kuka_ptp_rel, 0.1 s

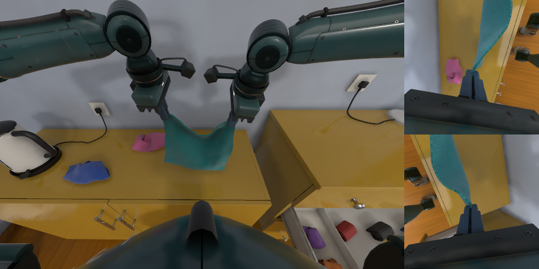R joints 126 34 -109 115 103 -71 -11, 431 -87 551, 27 10 -96, 96 -6 27, 3. L joints 110 37 -88 112 96 -91 -21, 439 108 572, 27 -3 -96, -96 11 -27, 3. Torso joints 428. Base. Head 0 43. Camera 112 0 798, 73 0 -68, 0 -100 0

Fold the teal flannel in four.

R: PTP_REL {A1 0.40, A2 -0.53, A3 -0.11, A4 -0.66, A5 0.08, A6 -1.60, A7 -1.03}
R: GRIP(0.5)
L: PTP_REL {A1 -0.20, A2 -0.39, A3 -0.33, A4 0.07, A5 -0.29, A6 -0.11, A7 2.19}
L: GRIP(0.3)
